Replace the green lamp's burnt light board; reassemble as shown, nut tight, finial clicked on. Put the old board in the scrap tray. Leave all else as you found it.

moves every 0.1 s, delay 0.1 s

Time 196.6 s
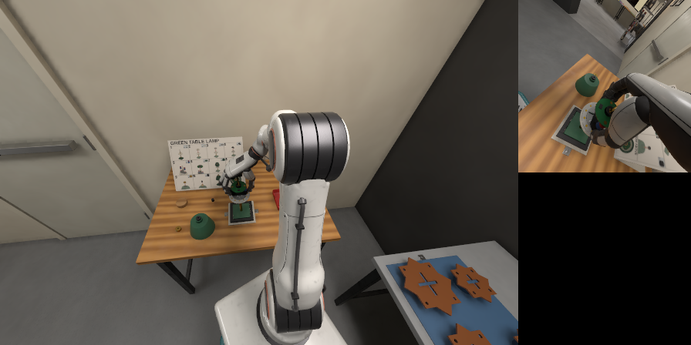C543 R477651382500600500401500487075t522518677i534614678m509615678r485561579l469560572e517537303

Rt500498500i500503500m500502500
Rt500494500i500505500m500506500r500499502l500499502
Rt500490500i500510500m500511500
Rt500490500i499509500m500509500r500497508l501497507
Rr500498505l502496506
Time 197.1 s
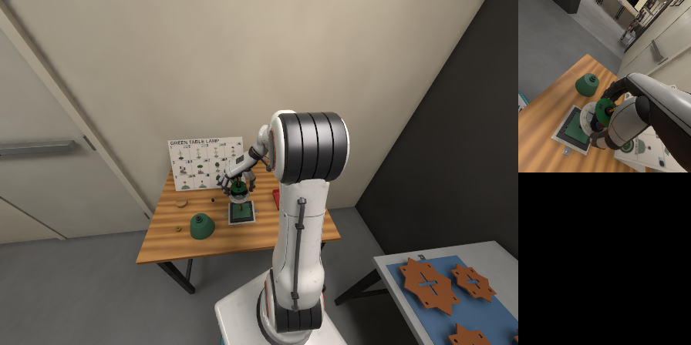C543 R477651382500600500401500487091t522511677i534622678m509624678r485560581l468559574e517537303

Rt500498500r501496506l501498507
Rr501497505l501499505
R501498499l500501504
R501493499r500500503l501500503
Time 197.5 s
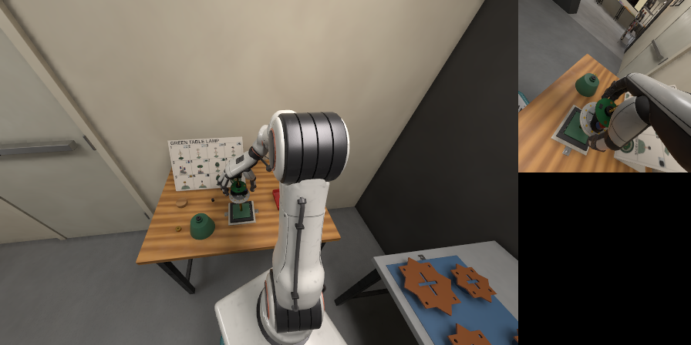C543 R477651382500600500401500487098t522507677i533626678m509626678r486555590l469555582e517537303

R500486499r500501502
R500479499
R500472499r499501502l500500501
R500463500
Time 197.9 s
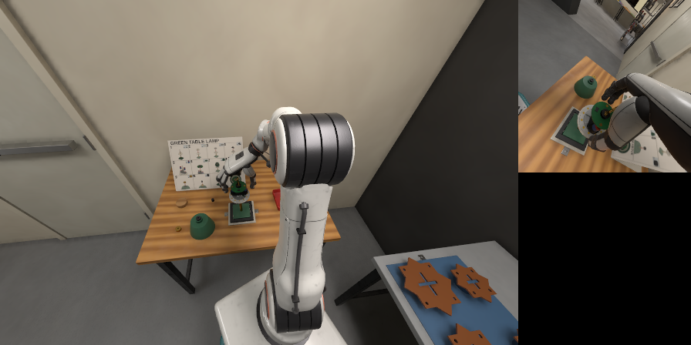C543 R477645382500600500401500487098t522507677i533626678m509626678r486556592l470556584e517536300

R500457500
R501457499
R501460499
R500467500
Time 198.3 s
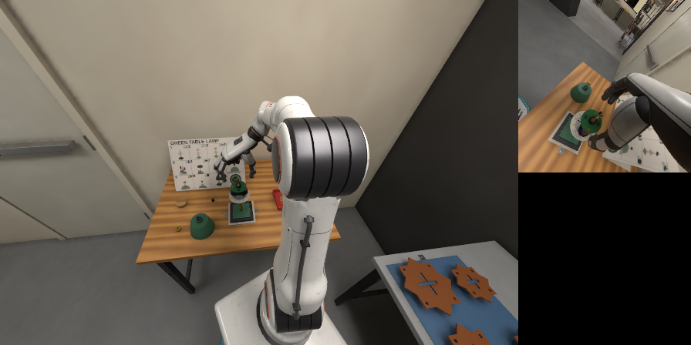C543 R477627382500600501401500487098t522507677i533626678m509626678r486556593l469556585e518534294

R500477500
R500488500
R500496499
hold
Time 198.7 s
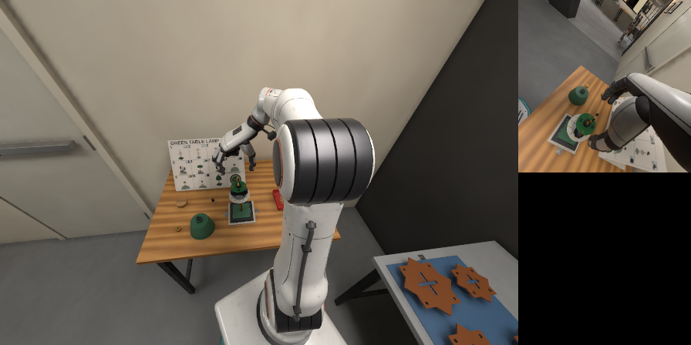C543 R477618382500600500401500487098t522507677i533626678m509626678r486556593l469556585e518534291

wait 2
Rt500497500i499504501m499492498
Rt500491501i495511501m498469487
Rt500483499i492514500m498442456
Rt500481498i491514498m500447437
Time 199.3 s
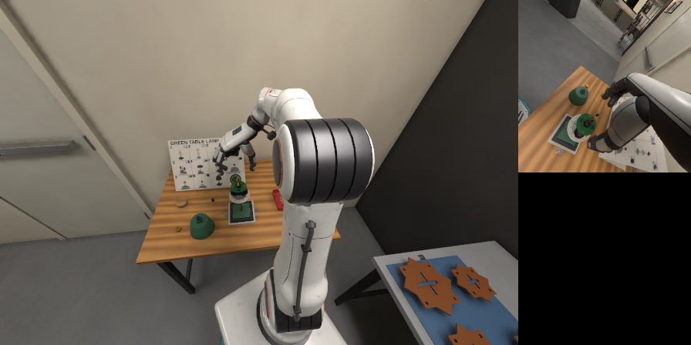C543 R477619382500600500401500487097t522501678i530634679m508605670r486556593l469556585e518534292

Ri493512497m501470445
Ri497508498m501492472
Ri498504499m501499490
hold
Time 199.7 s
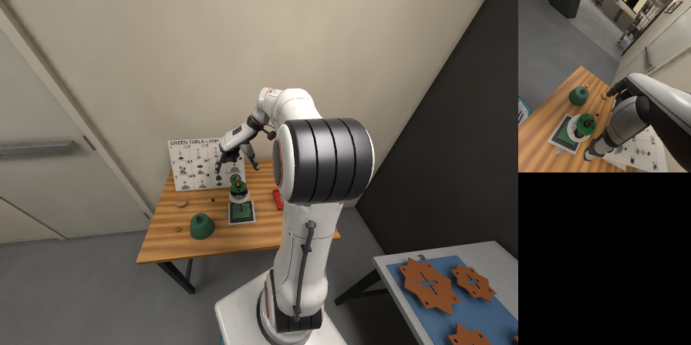C543 R477619382500600500401500487099t521484675i522649676m508562608r486556593l469556585e518534292

R500498499t500507501i499497501
R495491497t500513501i500492502
R488485494t500515501i500489502
R474486489t500513500i500489501
